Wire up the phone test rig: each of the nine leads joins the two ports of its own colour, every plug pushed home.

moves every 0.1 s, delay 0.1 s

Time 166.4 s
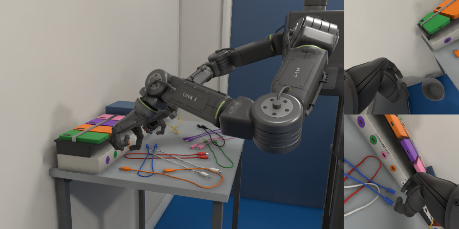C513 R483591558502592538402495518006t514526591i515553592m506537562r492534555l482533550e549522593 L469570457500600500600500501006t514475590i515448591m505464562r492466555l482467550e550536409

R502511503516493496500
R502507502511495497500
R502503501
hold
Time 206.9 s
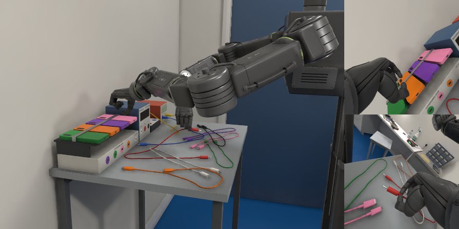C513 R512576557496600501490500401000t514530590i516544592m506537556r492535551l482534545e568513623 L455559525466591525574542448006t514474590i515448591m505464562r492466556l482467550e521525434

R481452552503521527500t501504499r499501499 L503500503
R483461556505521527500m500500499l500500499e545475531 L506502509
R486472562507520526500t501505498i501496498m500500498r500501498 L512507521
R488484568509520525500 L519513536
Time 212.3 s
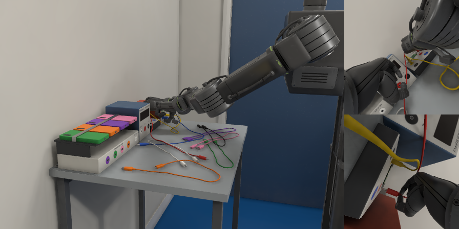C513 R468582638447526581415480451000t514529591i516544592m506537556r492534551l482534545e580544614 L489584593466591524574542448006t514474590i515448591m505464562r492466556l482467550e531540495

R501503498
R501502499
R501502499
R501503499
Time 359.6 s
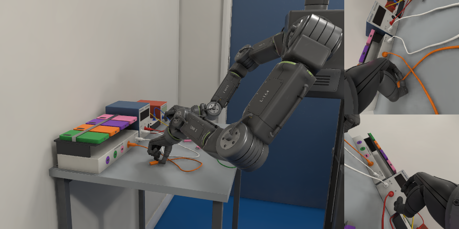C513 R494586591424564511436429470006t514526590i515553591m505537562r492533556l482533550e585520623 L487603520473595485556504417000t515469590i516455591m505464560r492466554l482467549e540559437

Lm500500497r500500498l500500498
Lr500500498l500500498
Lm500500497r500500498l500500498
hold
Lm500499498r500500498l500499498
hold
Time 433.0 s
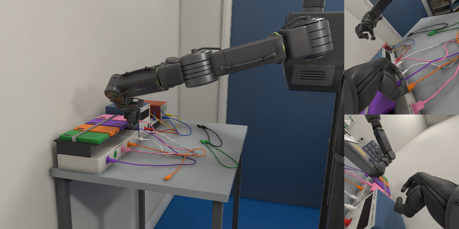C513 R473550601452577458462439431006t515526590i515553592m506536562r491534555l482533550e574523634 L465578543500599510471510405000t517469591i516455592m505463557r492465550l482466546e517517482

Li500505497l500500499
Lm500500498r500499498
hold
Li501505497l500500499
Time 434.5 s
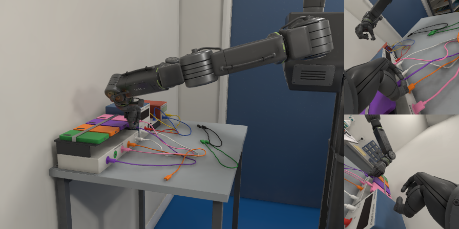C513 R473551601453577458461439431006t515526590i515553592m506536562r491534555l482533550e574523634 L465578543500599510471510405000t516469591i516455592m505463555r492464548l482466544e517517480

L502499498
hold
hold
Li501504497
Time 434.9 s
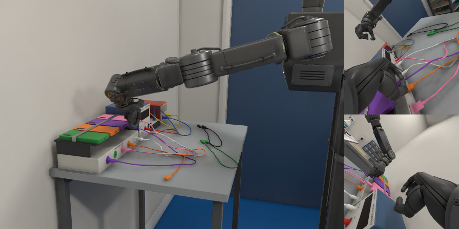C513 R473551601453577458461439431006t515526590i515553592m506536562r491534555l482533550e574523634 L466578543500599510471510405000t515469591i516455592m505463555r492464548l482466544e517517480

Lt500497498i501503498m500500501l500500501
Lr500501501
Lm500500502r500501502
Lt500497499l501500501
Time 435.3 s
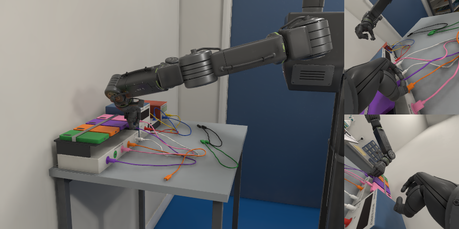C513 R473551601453577458461439431006t515526590i515553592m506536562r491534555l482533550e574523634 L466579542500599510471510405000t515469590i516455592m505463555r492465549l482466545e517517479

hold
hold
L503499499
L504499498
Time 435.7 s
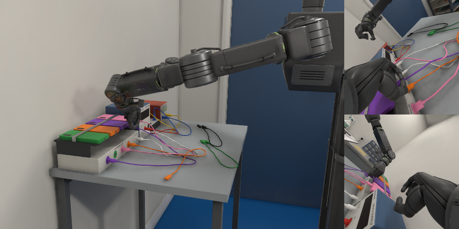C513 R473551601453577458461439431006t515526590i515553592m506536562r491534555l482533550e574523634 L466578543500599510471510405000t515469591i516455592m505463556r492465550l482466545e517517479

hold
hold
hold
hold
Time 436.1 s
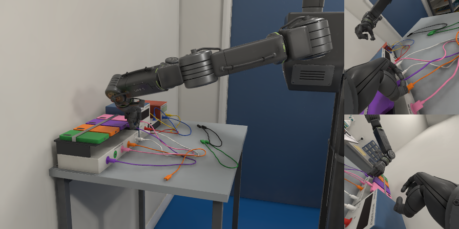C513 R473551601453577458461439431006t515526590i515553592m506536562r491534555l482533550e574523634 L466579542500599510471510405000t515469591i516455592m505463556r492465550l482466545e517517478

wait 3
L503499499
L504500499
L504501498
L502501498
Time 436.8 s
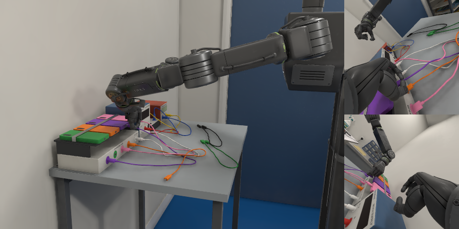C513 R473551601453577458461439431006t515526590i515553592m506536562r491534555l482533550e574523634 L467579542500599510471510405000t515469591i516455592m505463557r492465550l482466545e517517477

L501501499
L499500500
L498499500
L498498501
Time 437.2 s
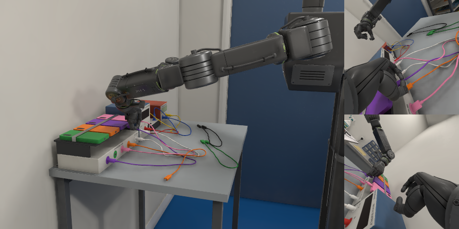C513 R473551601453577458461439431006t515526590i515553592m506536562r491534555l482533550e574523634 L466579542500599510471510405000t515469591i516455592m505463557r492465550l482466545e517518479

L498496501
L498494501
L497494500
L497495500
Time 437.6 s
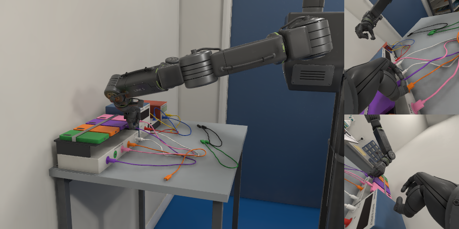C513 R473550601452577458461439431006t515526590i515553592m506536562r491534555l482533550e574523634 L465578542500599510471510405000t516469591i516455592m505463557r492465550l482466545e517517481

L498496500t500496498
Li500504498
Lt500495498m500500499r500500499
Li501505497l500500499
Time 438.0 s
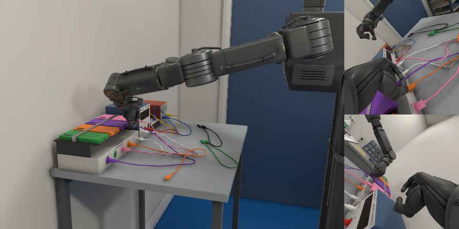C513 R473550601452577458461439431006t515526590i515553592m506536562r491534555l482533550e574523634 L465577543500599510471510405000t517469591i516455592m505463556r492465550l482466545e517517482

Li501505497m500500498r500499498
hold
L499499499t499494497i500506496l500499499
Li500507496m500500499r500500499l500499499
L498499499i501507496m500500498r500500498l500499499
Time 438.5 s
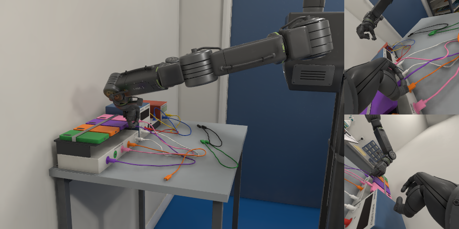C513 R473550601452577458461439431006t515526590i515553592m506536562r491534555l482533550e574523634 L465577543500599510471510405000t516469591i515454592m505463554r492464548l482465544e517517482

L497500500l500500499
L496500499
L496501499
L496500498
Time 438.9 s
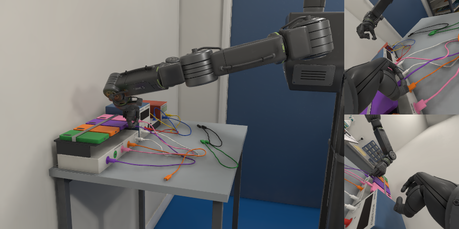C513 R473550601452577458461439431006t515526590i515553592m506536562r491534555l482533550e574523634 L464578543500599510471510405000t517468591i516454592m505463553r492464547l482465543e517517484

L497500498
L498499497
L498498498
hold
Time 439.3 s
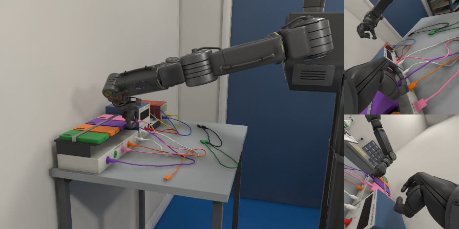C513 R473550601452577458462438431006t515526590i515553592m506536562r491534555l482533550e574523634 L464578543500599510471510405000t517468591i516454593m505463553r492464547l482465543e517517485

hold
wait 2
L500499499t499497499i500504498
L501499499t499500500i500501500
L503499499t500501500i500499500
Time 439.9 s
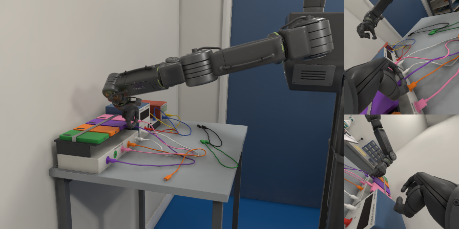C513 R473550601452577458461438431006t515526590i515553592m506536562r491534555l482533550e574523634 L464578543500599510471510405000t517468591i516454593m505463553r492464547l482465543e517517485

L504499498t500502500i500498500
L504498498t500503500i500497500
L505495499t500504500i500496500
L509488498500501500500t499504500i499493500m500501504r500500502l500501502e497491488
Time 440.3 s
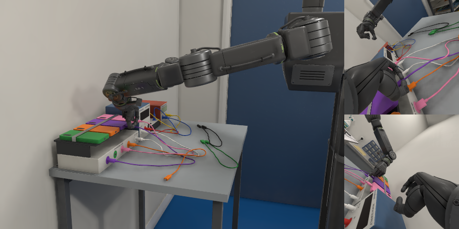C513 R473551601453577458461439431006t515526590i515553592m506536562r491534555l482533550e574523634 L464577543500599510471510405002t517471591i516451593m505463553r492464547l482465543e517517482

L515483499501503501500i499495499m500501506r500501503l501502503
L527486504501508503500t498501499m500501507r500502506l501502504
L539494511502514505500i499500499m500500505r500501505l500501502
L552504520503521508500m500500504r500500503l500500502
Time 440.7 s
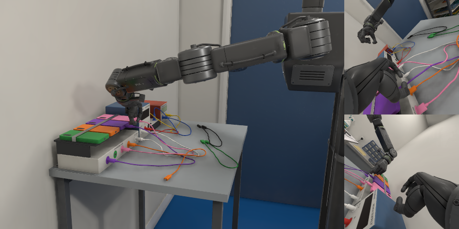C513 R473550601453577458461439431006t515526590i515553592m506536562r491534555l482533550e574523635 L471573544498599511464509407006t515474590i515447592m505464560r492466552l482467547e516514473

L561512527504527510500r500500502
L567516532506530510500r500500502e503509499
L570516534507531510500l500500501
L571516534508531510500l500500501
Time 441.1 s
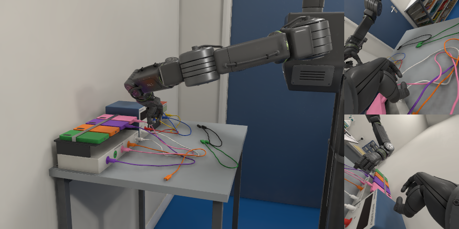C513 R473551601453577458461439431006t515526590i515553592m506536562r491534555l482533550e574523634 L489577553491598517439508421006t515474590i515447592m505464562r492466554l482467548e517516470

L570518533508532510500r500500501l500500501
L568523532509532509500l500500502e504520523
L564527530509531508500e506522526
L556529527509527506500e508524527
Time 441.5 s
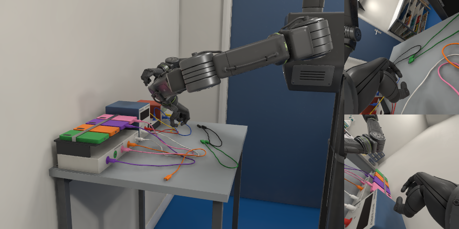C513 R473551601453577458461439431006t515526590i515553592m506536562r491534555l482533550e574523634 L514585566489594531412505453006t515474590i515447592m505464562r492466555l482467550e518522476

L547527522508523505500e509523525
L535521516506517503500
L524515510505512502500
hold
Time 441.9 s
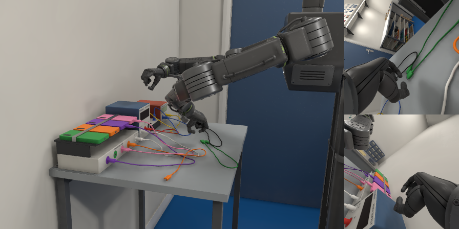C513 R473551601453577458461439431006t515526590i515553592m506536562r491534555l482533550e574523634 L527593572493591541403504475006t515474590i515447592m505464562r492466555l482467550e521528483

L506503501501503501500
hold
hold
hold
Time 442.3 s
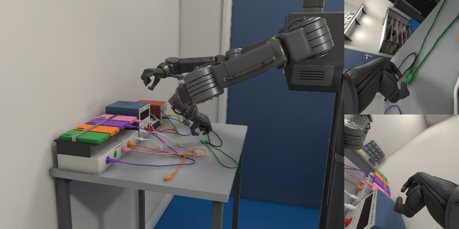C513 R473551601453577458461439431006t515526590i515553592m506536562r491534555l482533550e574523634 L528594573493591542403503477006t515474590i515447592m505464562r492466555l482467550e521529484

L504505496
L507511493
L510517491
L510520490
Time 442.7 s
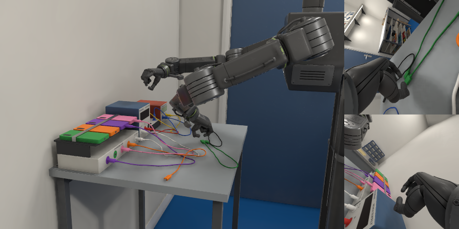C513 R473551601453577458461439431006t515526590i515553592m506536562r491534555l482533550e574523634 L531598571493591542403503477006t515474590i515447592m505464562r492466555l482467550e522531483

L507518493
L504514497
L501509500
L500505501
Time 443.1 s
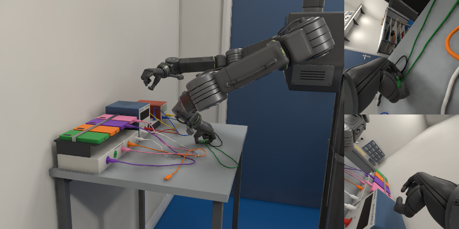C513 R473550601453577458461439431006t515526590i515553592m506536562r491534555l482533550e574523634 L532602570494591542403504477006t515474590i515447591m505464562r492466555l482467550e524534482

L500504501
Li500500501
Lt500498500i500501501
Lt499496500i500503501
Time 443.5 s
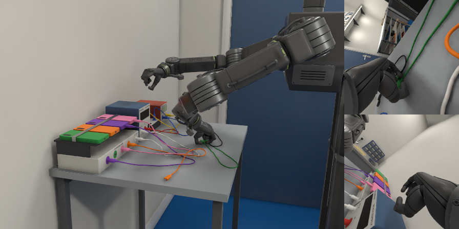C513 R473550601452577458461439431006t515526590i515553592m506536562r491534555l482533550e574523634 L532602570494591542403504477005t515473590i515448590m505464562r492466555l482467550e524534483

hold
Lt500497500i500498501
Lt500498501
Lt500498500
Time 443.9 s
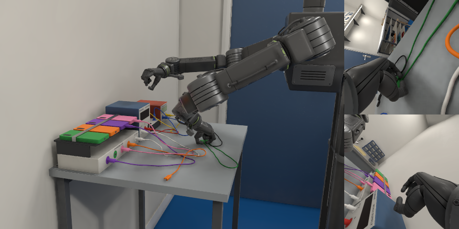C513 R473550601452577458461439431006t515526590i515553592m506536562r491534555l482533550e574523634 L532602570494591542403504477001t514470590i515448590m505464562r492466555l482467550e524534483

Lt500497500
Lt500497500
Lt500497500
Lt500497500
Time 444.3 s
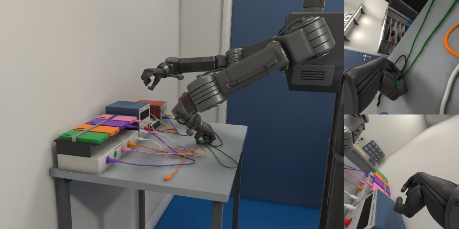C513 R473550601452577458461439431006t515526590i515553592m506536562r491534555l482533550e574523634 L532603570494591542403504477000t514466590i515447590m505464562r492466555l482467550e524534483

Lt500497500
Lt500497500
Lt500497500
Lt500497500
Lt500496500
